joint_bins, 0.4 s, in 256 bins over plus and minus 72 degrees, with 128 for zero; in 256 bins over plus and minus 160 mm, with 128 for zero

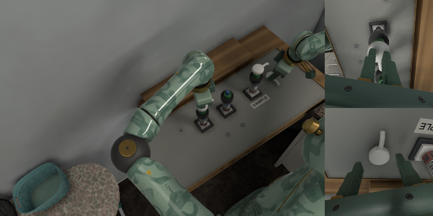R joints 97 62 -115 112 87 -62 54, 471 -295 73, 29 11 -95, -34 94 0, 58. L joints 103 19 -96 91 130 -104 -5, 472 49 201, 0 0 -100, 94 -34 0, 12. Torso joints 378. Base. Camera 113 248 978, 48 -9 -87, -50 -84 -19

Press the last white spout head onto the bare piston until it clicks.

128 128 128 127 128 128 128 134 125 128 127 127 124 130 127 28 128 128 128 128
